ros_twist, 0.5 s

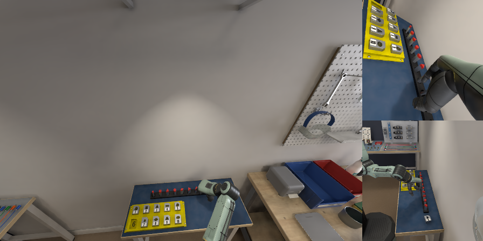R 529 -195 77, 12 -9 -99, 69 72 2, 30, tips 19 22 149, 20 90 150, 8 52 89, -13 48 79. Base. Head -5 31. Camera 120 -7 921, 85 -7 -52, -8 -100 0

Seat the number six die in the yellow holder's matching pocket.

twist: {linear: {x: 0.077, y: -0.220, z: 0.002}, angular: {x: 0.13, y: 0.10, z: -0.67}}
gripper: {position: 0.030}
thumb: {thumb_x: 0.000, thumb_y: 0.000, thumb_z: 0.000}
index: {index_x: 0.000, index_y: 0.000, index_z: 0.000}
middle: {middle_x: 0.000, middle_y: 0.000, middle_z: 0.000}
ring: {ring_x: 0.000, ring_y: 0.000, ring_z: 0.000}
cmd_vel: {linear: {x: 0.000, y: 0.000}, angular: {z: 0.000}}
head: {pan: 0.00, tilt: 0.00}
